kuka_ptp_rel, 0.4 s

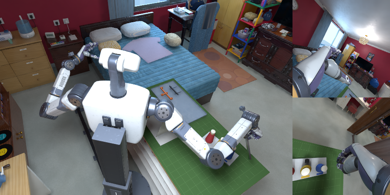R joints -35 50 62 90 39 -84 33, 233 -765 276, -8 12 -99, 31 -94 -13, 7, tips 15 34 124, 23 55 125, 6 56 125, -10 40 60, -20 37 55. L joints -1 49 24 120 92 -33 37, 523 319 557, 47 -87 -16, -83 -37 -42, 96, tips 15 12 123, 21 -106 124, 4 -106 125, -13 -107 122, -28 -104 102. Torso joints 930. Base. Camera -552 -243 1276, 69 12 -71, 21 -98 3

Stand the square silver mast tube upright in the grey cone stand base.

R: PTP_REL {A1 6.46, A2 -3.68, A3 5.00, A4 -2.44, A5 17.97, A6 2.49, A7 -9.03}
R: GRIP(0.0)
L: PTP_REL {A1 0.07, A2 0.03, A3 -0.09, A4 -0.05, A5 -0.03, A6 0.02, A7 0.02}
